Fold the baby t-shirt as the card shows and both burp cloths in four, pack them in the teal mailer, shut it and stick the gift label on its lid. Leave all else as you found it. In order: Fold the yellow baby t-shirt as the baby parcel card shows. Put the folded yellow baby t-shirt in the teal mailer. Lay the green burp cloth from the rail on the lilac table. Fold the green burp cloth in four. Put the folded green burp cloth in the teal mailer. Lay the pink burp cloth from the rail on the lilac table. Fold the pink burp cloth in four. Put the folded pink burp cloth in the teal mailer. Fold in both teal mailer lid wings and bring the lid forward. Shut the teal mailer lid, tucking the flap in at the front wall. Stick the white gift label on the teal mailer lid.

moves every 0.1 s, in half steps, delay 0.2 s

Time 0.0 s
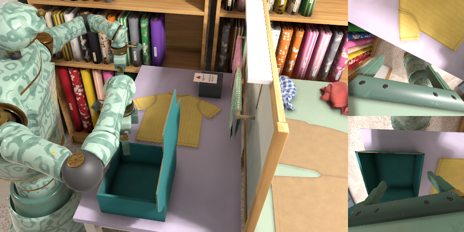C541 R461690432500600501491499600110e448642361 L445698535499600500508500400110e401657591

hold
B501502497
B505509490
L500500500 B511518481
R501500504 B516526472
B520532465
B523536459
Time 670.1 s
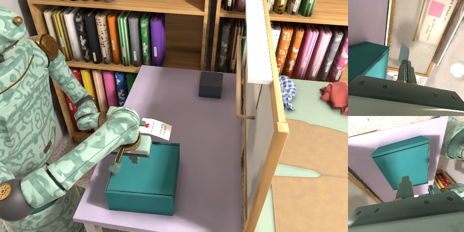C541 R472681403504595531401500512000e412648346 L474691449599501486501400500000e400723517

L485500453
L485500453500498500500
L483502455
L483504455
L485504453500498500500
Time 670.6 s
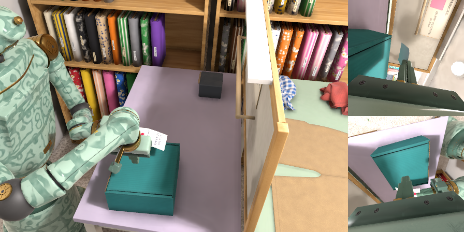C541 R472681403504595531401500512000e412648346 L470691436599501487501400500000e397723505

L486504458
L486504460
L489504466
L490502473
L493500482
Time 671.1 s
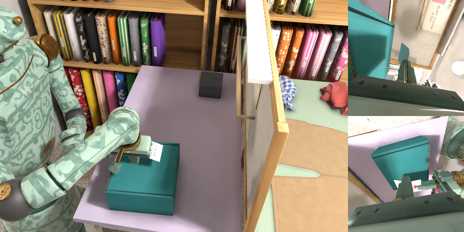C541 R472681403504595531401500512000e412648346 L467692425599501488501400500000e395722495

L494500489
L497500494
hold
L500500500500498500500
hold
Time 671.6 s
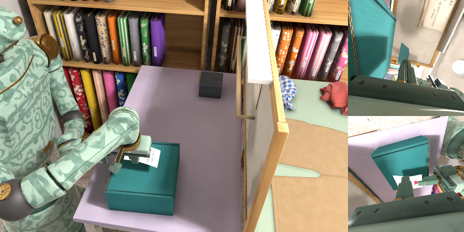C541 R472681403504595531401500512000e412648346 L465693422599501488501400500000e395721493

hold
hold
R503500503497500500500 L499500501
R504500504 L499502501500500503500
R506502506496500501500 L500504500
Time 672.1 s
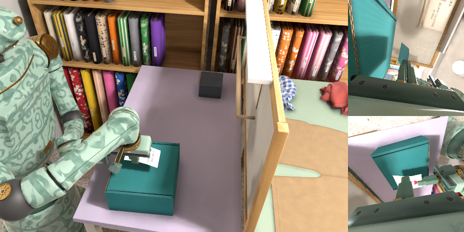C541 R472681403504595530401500512000e413648347 L465693422599501489501400500000e394721492

R507502507 L500504500
R507502507496500499500 L500504500
R508502506496500499500 L499504501
R508502506 L497506500
R508502509497500500500 L500506500
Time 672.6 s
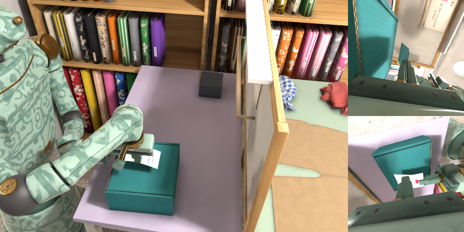C541 R474682404503596527401500512000e415647349 L466694422599502489502400500000e394721492

R507504507497500500500 L500506500
R507504507496500501500 L500504500501500501500
R507502507 L499504499
R508502509497498500500 L500504500
R508504506496500499500 L499506501
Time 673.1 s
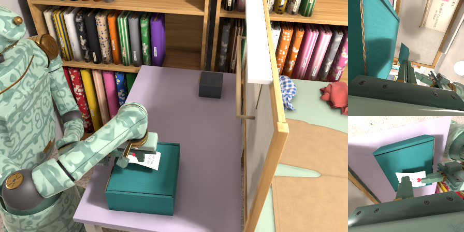C541 R476683406502597524401500512000e417646353 L466696421599503489503400499000e394721492

R507504507 L499506501499500501500
R507502507497500500500 L499506501
R507502507 L500504500
R507504507497500500500 L500506500
R507504507497500500500 L499504499
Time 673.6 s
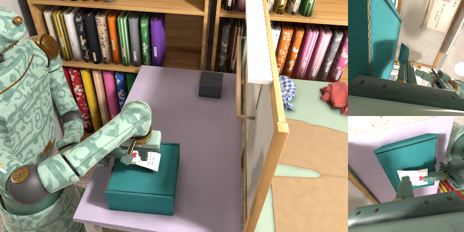C541 R479684408502598522401500511000e419646356 L466697422599504489504400500000e394722493

R507502507497500500500 L497506500501500501500
R507502507497500500500 L500506500
R506504508494500500500 L500506500
R506504508 L500504500
R504504507497500500500 L499506501
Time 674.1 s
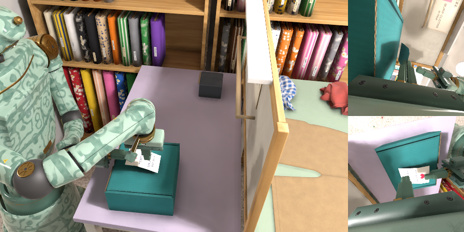C541 R481686410502598519401500511000e421645359 L466699421599504489504400499000e394722493

R504504507497500500500 L499506501
R504506507497500500500 L500506500499498501500
R506506508496500501500 L500506500
R503508508496500501500 L499506499500500503500
R503506508496500499500 L497504500
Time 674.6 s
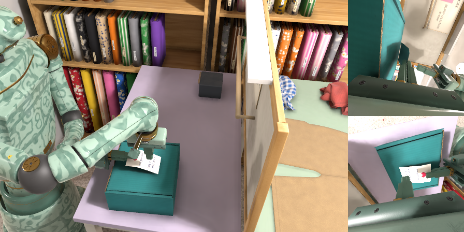C541 R482687412501599516401500511000e422645362 L466701421599505490505400500000e393722493

R501506507 L499504501
R501508507497500500500
R501508507 L500504500
R501508507497500500500 L500502500501500501500
R500508506497500500500 L500502500
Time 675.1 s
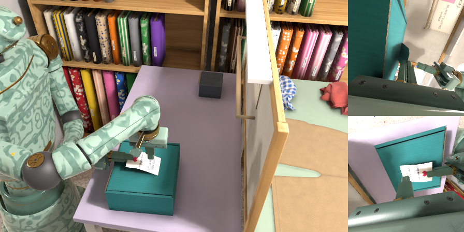C541 R483689414501599513401500511000e424645365 L466702421599506489506400500000e393722494

R500508506497500500500 L497502500500500503500
R501508507497500500500
R501508507497500500500 L499500501
R501508507497500500500 L500502500
R500510506497500500500 L500502500500500503500
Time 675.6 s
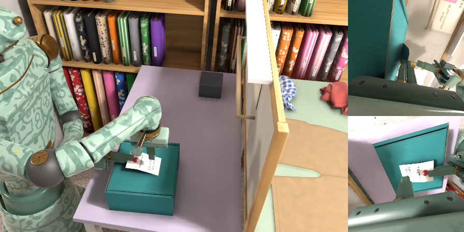C541 R483692415501599511401500511000e425646367 L466703421599507489507400499000e393722493

R500510506497500500500
R500508506497500500500 L499500501
R500508506497500500500 L499502501
R501510507497500500500
R501510507497500500500 L499502499500500503500
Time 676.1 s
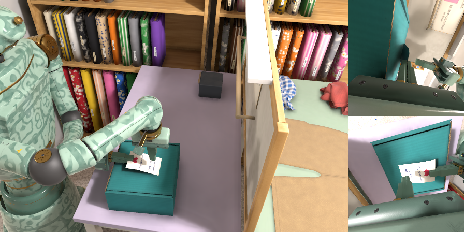C541 R484694417501600508401500511000e425647369 L466704421599509489509400499000e393722493

R500508506497500500500 L499502499e507498499
R500508506497500500500 L499502501e510498501
R501510504 L499502501501500501500e508498503
R500510506497500500500 Le506498500
R500508506 L499502499
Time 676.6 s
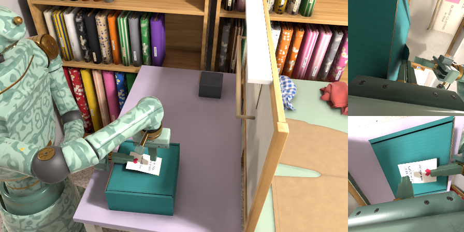C541 R484697418501600506401500511000e426648371 L466704421599511489510401499000e394722494

R500508506497500500500 L500502500500500503500e508498500
R501510504497500500500 Le510498501
R501510504497500500500 L499500501
R500508506497500500500 L499502501e507498501
R500508506496500501500 L499502501500500503500e506498500
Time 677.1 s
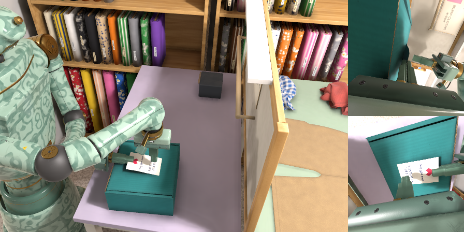C541 R485700419500600503401500511000e427649373 L466705421599512489512401499000e395721494

R500508506 L500502500e503498497
R501508504497500500500 L499502499500500503500e500500497
R500504503497500500500
R499502501
hold
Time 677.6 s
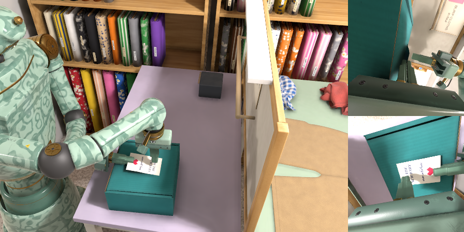C541 R485702420500600501401500511000e428650376 L466706421598514490514401498000e396721494

L499500501
hold
hold
R500502500
R500504500499498499500
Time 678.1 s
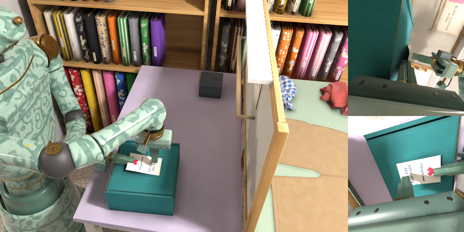C541 R485702421500600500401500511000e428650376 L466706421598514489514401499000e396721494

R500508500
R497510500
R499510499
R499510499
R500510500
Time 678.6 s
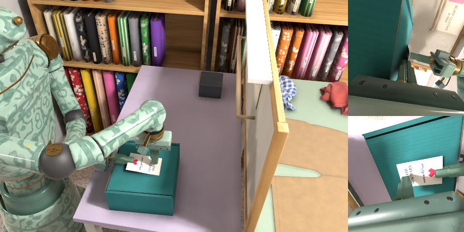C541 R485705420500600500401500511000e428651376 L466706421598514490514401498000e396721494

R500512500
R500512500
R499510499
R497508500
R497508500
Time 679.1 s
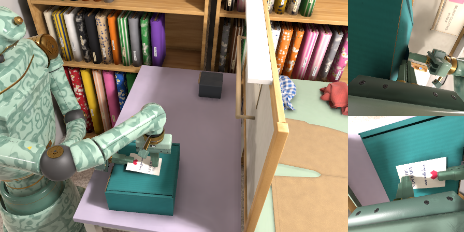C541 R485708420500600500401500511000e428653376 L466706421598514490514401498000e396721494

R500508500
R500506500
R499498501
R499496501
hold
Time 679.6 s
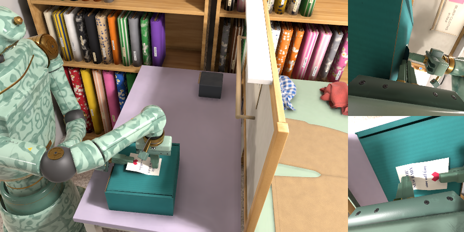C541 R485709420500600500401500511000e428653376 L466706421598514490514401498000e396721494

hold
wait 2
R500500500
hold
R499502499
R499502499500502500500 L500498500500498500507
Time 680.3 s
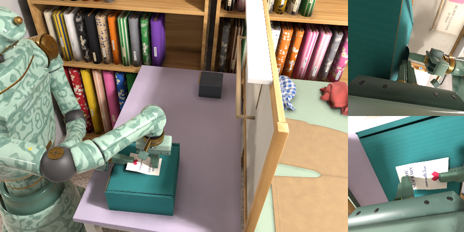C541 R485709420500600500401500511000e428653376 L466706421598514490514401498000e396721494

hold
L499498499500500500505
R499500501 L499496499
L500494500500500500506
L497494500
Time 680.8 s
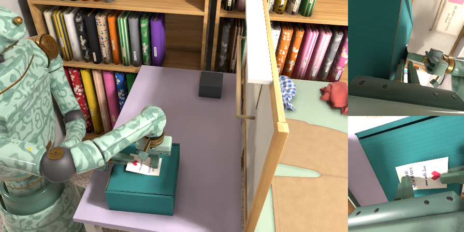C541 R485709420500600500401500512000e428654376 L466706421599514490514401499009e396721494

L497494500
L496496501
L496496501
L493498501
L490498501
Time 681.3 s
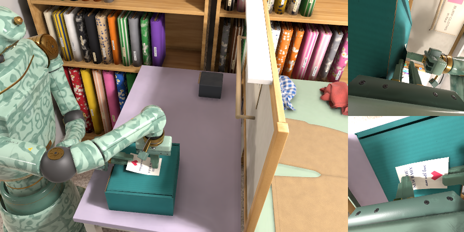C541 R485709420500600500401500512000e428654376 L465704421599514490514401499015e395721493

L487498501
L487496501
L486496500
L484496501
L484498501e499502504
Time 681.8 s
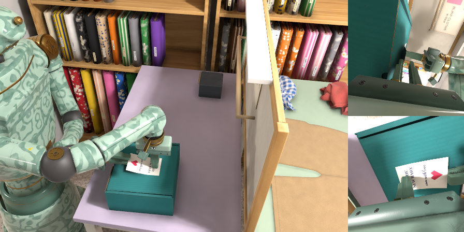C541 R485709420500600500401500512000e428654376 L462704422599514490514401499015e393722493

L486498503e506500506
L486498503e510500507
L486498503e508500506
L489498503e503500503
L490498501
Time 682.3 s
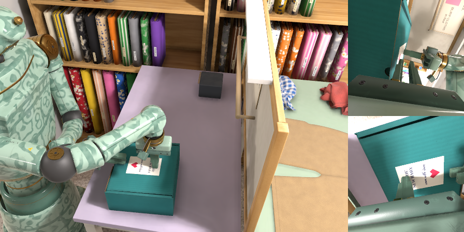C541 R485709420500600500401500511000e428654376 L458704422599514490514401499015e394722494

hold
L494498500
hold
hold
hold
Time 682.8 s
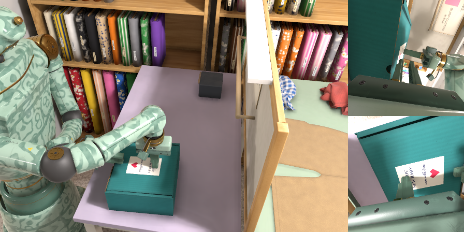C541 R485709420500600500401500511000e428654376 L457703422599514490514401499015e393722494

R500498500 L500496500500500500503
R500494500 L500492503500502503506
R500488500 L501484504
R499486501 L500478506500502503500
R499488501 L500474506500502503500
R499492499500498500500 L500470508501502504506
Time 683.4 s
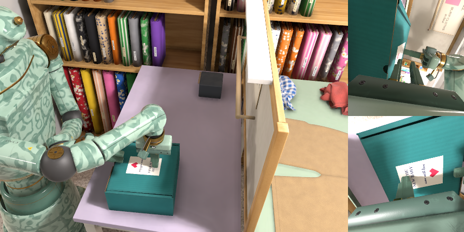C541 R485707420500600500401500511000e428653376 L457701423598516489516401498021e393722494

R500494500500492500500 L501468510501502504500
R500496500500484500510 L501468510501502504503e516494496
R500498500500478500507 L503470511500502503500e520494500
R500500500500476500500 L504474513500502503505
R500500500500474500504 L504478516500504506500
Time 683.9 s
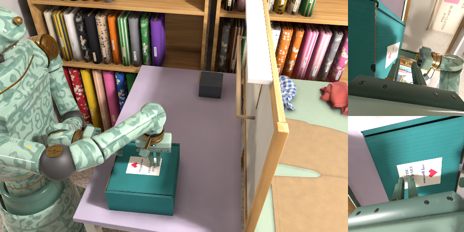C541 R485706420500600500400500501004e428651376 L458693425597519487519402497030e395721493

R499498501500472500505 L506478520501504507506
R499498501500470500500 L511480525501504507500
R500498500500468500500 L513482530501504507506
R500500500501466501500 L517482537501504507500
R500500500500464500504 L518482541501504507506
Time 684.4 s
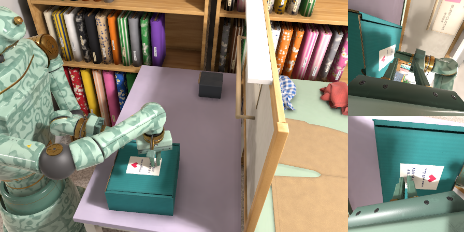C541 R485706420500600500403500476008e428650376 L460688431595525484525403495047e397721494

R501498501500464500500 L520482545501504507500
R501498501500464500500 L523484548501506510505
R500498500500462500500 L524486550501506510500
R500500500500462500504 L525486551503504508506
R500498500500462500500 L525486551501504507500
